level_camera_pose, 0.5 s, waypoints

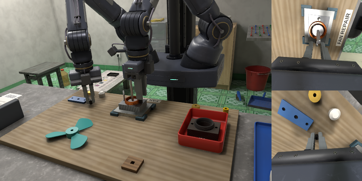R -205 347 750, 0 100 0, 97 0 23, 10. L -8 298 657, 0 100 0, 44 0 90, 21. Base. Camera 386, -4 40 92, 100 9 0
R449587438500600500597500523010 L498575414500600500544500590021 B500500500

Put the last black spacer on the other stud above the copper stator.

R465570430501600500579500561000 L521569413500600500528500596032
